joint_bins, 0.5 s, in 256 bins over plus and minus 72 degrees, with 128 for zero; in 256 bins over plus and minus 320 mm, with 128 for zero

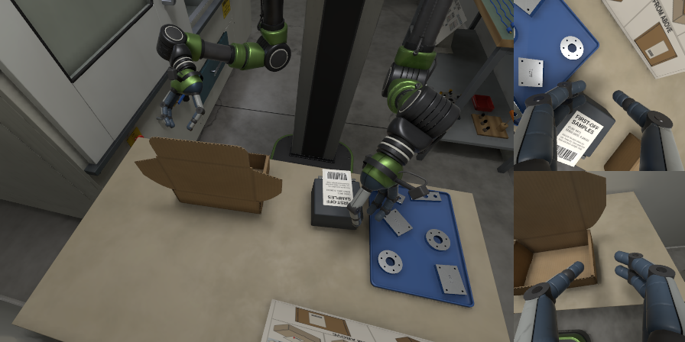R joints 52 -8 124 69 -107 45, 454 -395 956, 82 0 -57, 0 -100 0, 44, tips 0 -31 145, 12 30 147, -12 30 147. L joints -7 10 111 23 -70 136, 623 121 943, 38 2 -93, 63 -74 24, 38, tips 0 28 145, 12 -27 146, -12 -27 146. Torso joints 604. Base. Camera 916 -29 1472, -55 -18 -82, -25 97 -4

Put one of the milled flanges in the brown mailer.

128 128 128 128 128 128 89 128 128 128 128 128 128 128 128 128 139 129 120 122 143 143 134 128 134 128 128 122 128 128 122 128 128 128 128 128
